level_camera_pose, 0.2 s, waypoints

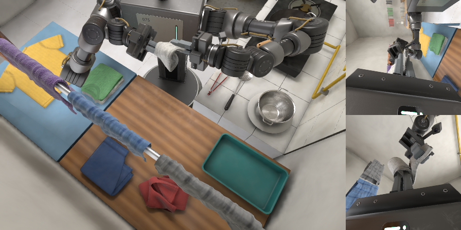R -34 532 433, 80 -17 -58, 47 -41 78, 4. L 1 547 478, -87 17 47, 2 95 -30, 4. Base. Camera 1751, -1 93 38, 100 1 0
R492633358580483442547459578004 L500637369413517547502595470004 B500500500

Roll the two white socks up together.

R492633358580483442548460578000 L499639367413517547495591458000
